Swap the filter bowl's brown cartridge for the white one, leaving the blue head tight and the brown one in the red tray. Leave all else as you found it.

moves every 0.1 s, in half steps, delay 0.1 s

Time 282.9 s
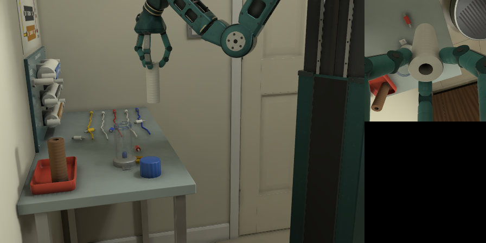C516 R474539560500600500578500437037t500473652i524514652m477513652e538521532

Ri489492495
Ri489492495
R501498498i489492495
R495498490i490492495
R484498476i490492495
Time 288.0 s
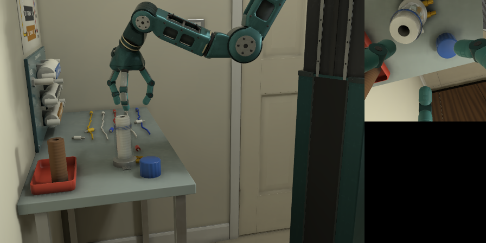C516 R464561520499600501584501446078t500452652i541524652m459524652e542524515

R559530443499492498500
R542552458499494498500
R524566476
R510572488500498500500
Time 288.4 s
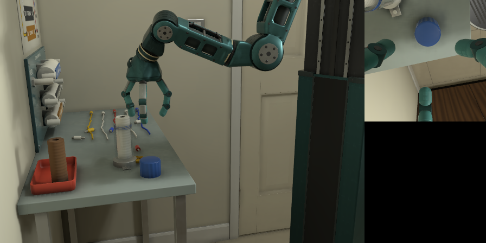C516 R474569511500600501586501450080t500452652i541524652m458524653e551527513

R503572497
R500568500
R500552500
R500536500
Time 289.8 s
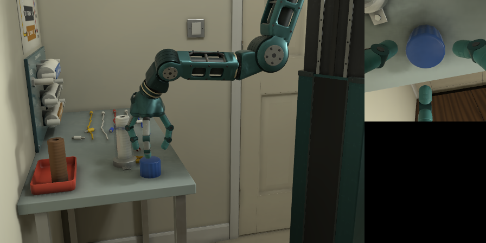C516 R475593510500600501587501450068t500457652i536521652m464521652e554528514

R501546498t500499500i502501500m498501500
R500538500500500500500
R500528500
R500514500
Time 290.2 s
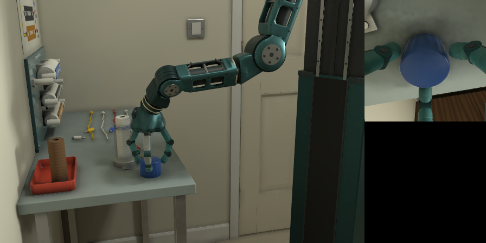C516 R474602510500600501587500450068t500457652i536521652m463521652e552528513

hold
hold
Rt500502500i499499500m502499500
Rt500508500i494496500m507496500
Rt500512500i490494500m510494500
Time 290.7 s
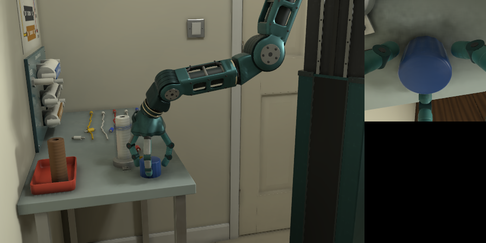C516 R474603510500600501587500450068t500458652i537521652m463521652e552528513

Rt500502500i498499500m502499500
Rt500509497i488493496m512493496
Rt500518493i477487490m523486490
Rt500525490i470482485m531482485
R500500500
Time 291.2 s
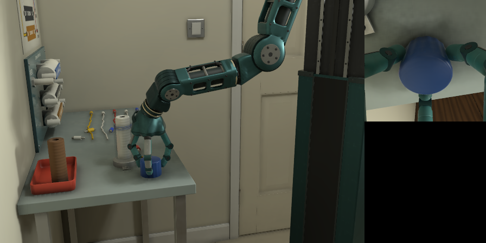C516 R475604510500600501587500450052t500466651i531518651m470517652e552528513

Rt500523491m529483486
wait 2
R500486500
R500466500
R500440500
R500418500
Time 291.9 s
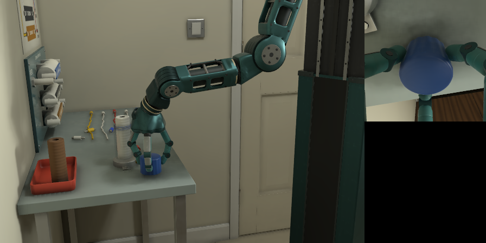C516 R474600510500600501587501450052t500466651i531518651m470517652e553528513

R500402500
R500394500
R497392503
R489396507499498498500
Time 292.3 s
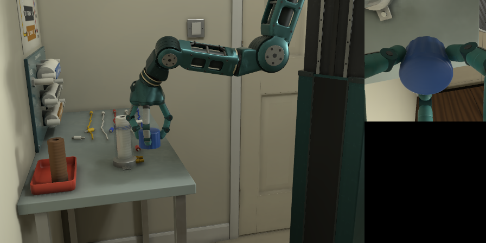C516 R475577510499600501587501450052t500466651i531518651m470517652e554528514

R473406525501494498500
R456422543501490498500
R438456560501486498500
R428488572500482500500
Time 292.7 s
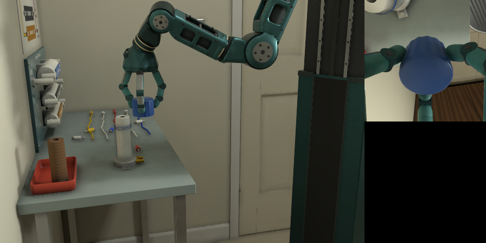C516 R469559515500600500589500454052t500466651i531518651m470517652e546526514

R431510569500482500500
R443524558500482500500
R465530533499486502500
R486530512499492502500
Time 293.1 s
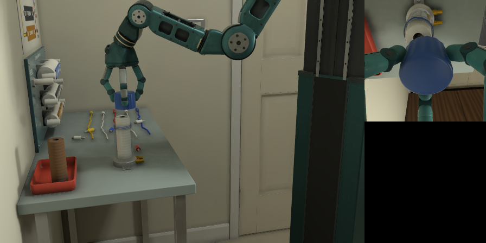C516 R455560530501600500594499466052t500466651i531518651m470517652e535520520

R498520501
hold
hold
R500500500
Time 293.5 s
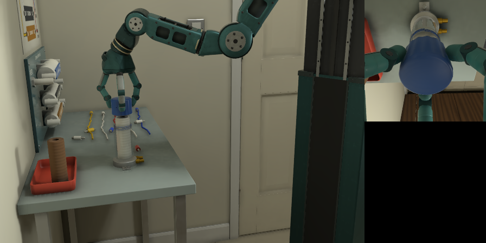C516 R453564531501600500595500470052t500466651i531518651m470517652e534520521

R500502500
R500510500
R500522500499498502500
R500528500
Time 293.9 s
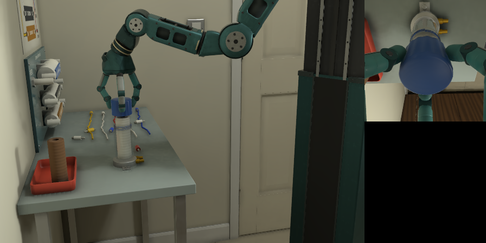C516 R453565531500600500595500470052t500466651i531518651m470517652e534520521

R500526500500498500500
R500522500
R500516500
R501512498
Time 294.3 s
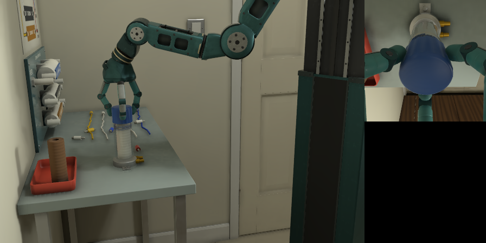C516 R453571531500600500596500471052t500466651i531518651m470517652e535520521

R501510498
hold
R500502500
hold
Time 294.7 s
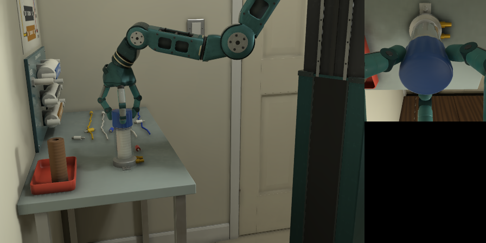C516 R453573531500600500596500471052t500466651i531518651m470517652e536521521

hold
R500500500500516500500
R500500500500534500500
R502500501500560500500
R502500501500582500500
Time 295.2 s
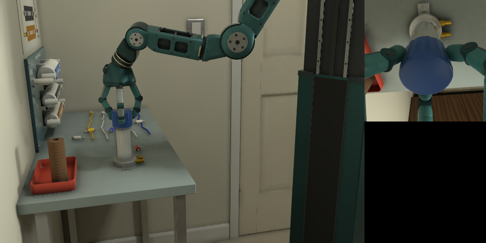C516 R453573531500600500589500454052t500466651i530518651m470517652e534520520

R500502500501594498500
R500500500501598498500
R502500499502600501500
R501500498502598501500
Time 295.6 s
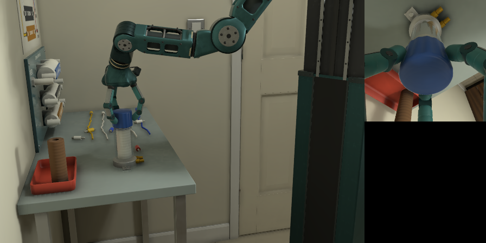C516 R453573531500600500546500411052t500466651i530518651m470517652e527515517

R500500500501596498500
R500500500500590500500
R500500500500570500500
R500500500500546500500
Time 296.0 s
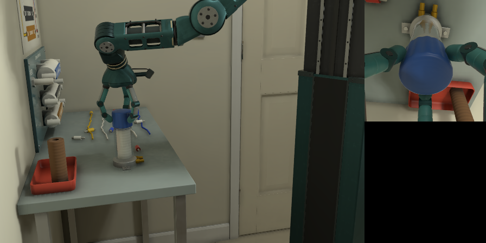C516 R453574531500600501469500405052t500466651i530518651m470517652e511499516

R502500501501524498500
hold
hold
hold
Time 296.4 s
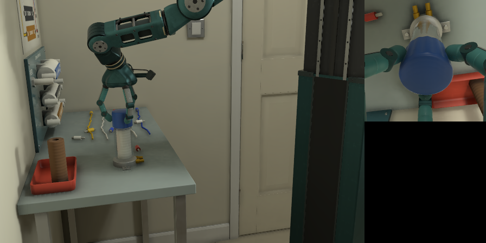C516 R453574532501600501455501411052t500466651i530518651m470517651e507494517

R500500500500498500500t500512497i485490495m516491495
Rt500499500i499500500m501500500
R500500500500496500500i501500500m499500500
R500500500500494500500t500499500i501501500m499501500
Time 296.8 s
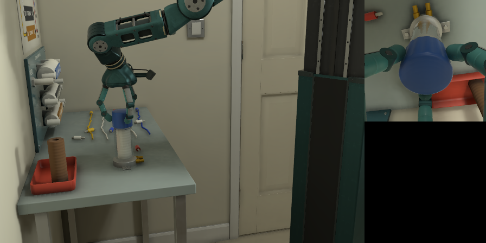C516 R453573532501600500456501410055t500464652i532518652m469518652e507494517

R500502500498482501500t500499500i501501500m499501500
R500502500493466502500t500498500i501501500m498501500
R502502501491442503500t500496500i503502500m497502500
R499504502487420502500i502501500m498501500
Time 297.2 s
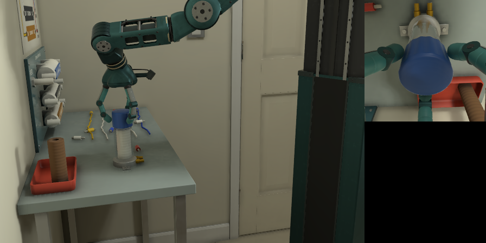C516 R453574531500600497474497403060t500462652i533519652m467519652e512501517

R501504502485408500500m498501500
R499504502486402498500t500499500i501501500m498501500
R498506501487402496500t500499500
R498504501488404492500t500499500
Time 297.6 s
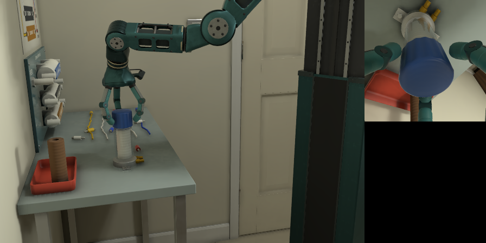C516 R453575531507599488543486411065t500459652i535520652m465520652e522511520

R498504499490406491500t500499501i501501501
R498504501492410491500
R498502501494430492500
R498500499495456494500
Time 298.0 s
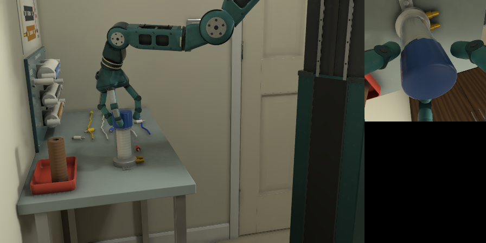C516 R453576532522597491588477459067t500458653i537521653m464521652e522511523

R500500500499478498500
hold
hold
hold
Rt500506500i495497500m504498501
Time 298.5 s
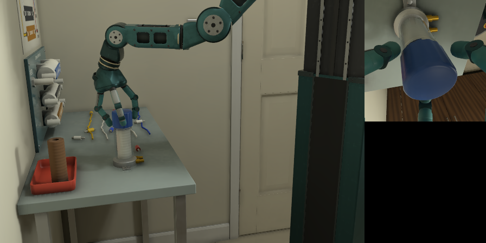C516 R453576532525597493593475472067t500458653i537521653m464521652e520509524

R500500500500502500500t500511500i490494500m509495501
R500500500500504500500t500504499i495497499m505497499
R501500498500506500500t500511496i487493495m513492495
R502502501500520500500t500520492i477487489m524486489
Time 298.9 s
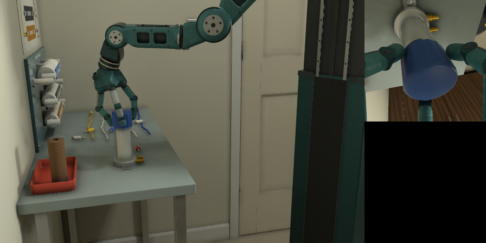C516 R453576532524597493592475470056t500463652i531518652m469518652e520509524

R502500501500538500500t500525490i471483485m529483485
R502498501500566500500i472484487m529483486
R504498501500590500500
R504498501499600498500
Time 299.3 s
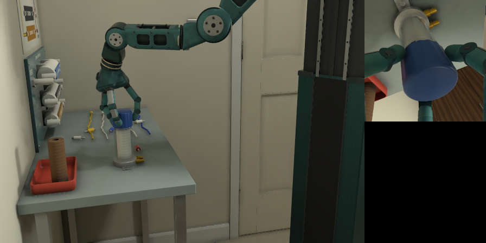C516 R453576532519597484574475438053t500465652i530517651m469518652e520509524

R504498501499604498500
R504498499501606498500
R502498499501606498500
R502498499500604500500
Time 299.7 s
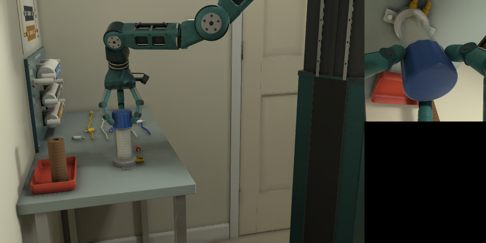C516 R453576532502597475508474404053t500465651i530517651m469518652e519508524

R502498499500604500500
R503498497498606499500
R501498498498606499500
R501498498498606499500
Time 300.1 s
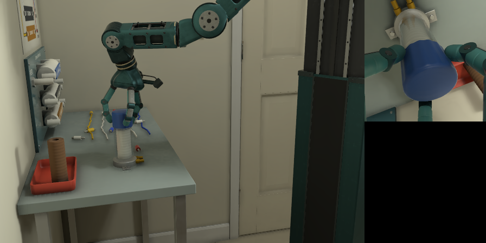C516 R454576532481597483430475434053t500465651i530517651m469518652e517506524

R501498498500604500500
R499498498500604500500
R499498498498606501500
R499498498498606501500
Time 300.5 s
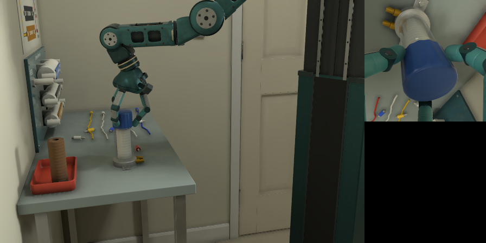C516 R454576531475597499403475494053t500465651i530517651m469518652e516505524

R497498497499606502500
R496498499499606502500
R496498499499606502500
R496498499499606502500
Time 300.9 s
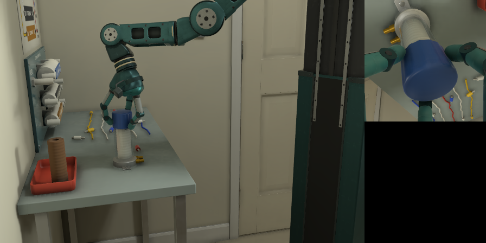C516 R453577531484597519436475572053t500465651i530517651m469518652e516505525

R496498501499606502500
R498498501501604502500
R498498501501606502500
R497500503501606502500
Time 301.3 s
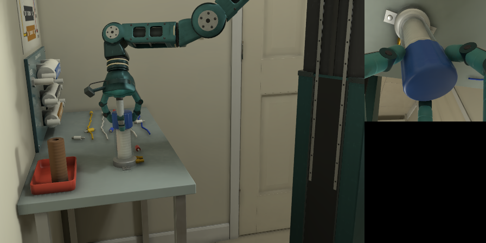C516 R453577531500597526497474597053t500465651i530517651m469518652e517506525

R499498504501606502500
R499498504502606501500
R499500504502606501500
R501498504502604501500
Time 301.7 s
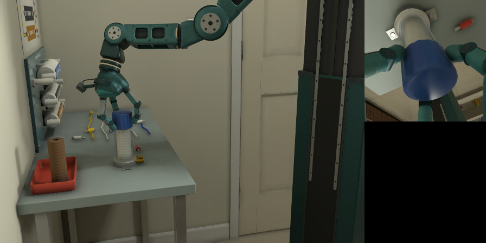C516 R453577531519597518567474569053t500465651i530517651m469518652e519508525

R501498504502598501500
R501500502502576501500
R501498502504552501500t500523492m528482486
R502498501502528501500m528482486
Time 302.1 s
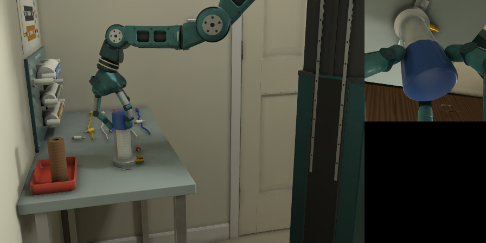C516 R453577531525597503596475511053t500465651i530517651m469518652e520509525

Rm528482486
Rm528482486
Rm528482486
Rt500518494i479487491m522486490
R500498500501498498500t500506499i492496498m508495498
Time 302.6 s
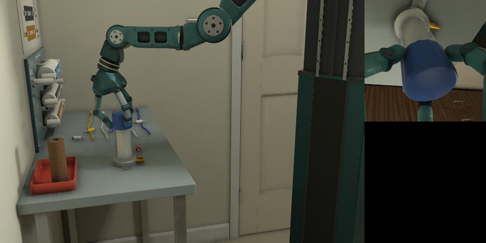C516 R453577531525597502597475507054t500465652i530517651m469518652e521510525

Rt500499500i501500500m499500500
R502498499500496500500t500499500
R502500499500494500500t500499500i501501500m499501500
R501500498500480500500t500499500i501501500m498501500
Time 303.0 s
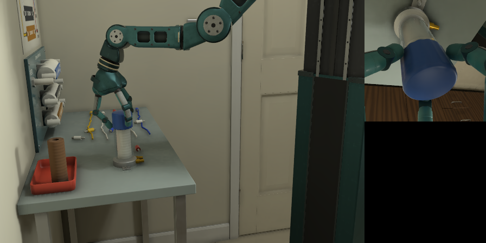C516 R453577531525597503596475510058t500462652i532519652m467519652e521509525

R501500498500462500500t500497500i503502500m497502500
R502500499500434500500
R502498499501410498500
R501498498500400500500t500499500i502501500
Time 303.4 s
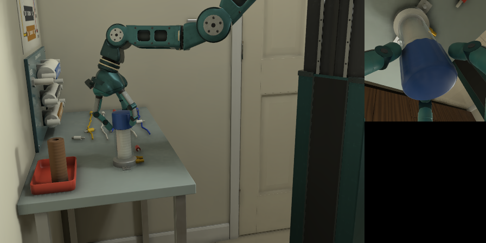C516 R453577531523597512586474545064t500459652i535520652m465520652e520509525

R501498498500396500500t500499500m499501500
R502500499500394500500
R502500499498396499500
R504500501498396499500t500499500
